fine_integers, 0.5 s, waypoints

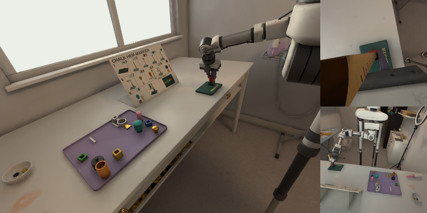R 541 -500 77, -9 -44 -89, -98 21 0, 26. Base. Camera 368 419 436, 46 -72 -52, -87 -47 -11
54144,-49971,7682,17333,-21408,4145,2598,0,0,0

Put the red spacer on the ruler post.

54166,-49847,7388,17402,-21489,4040,3897,-7,-2,1
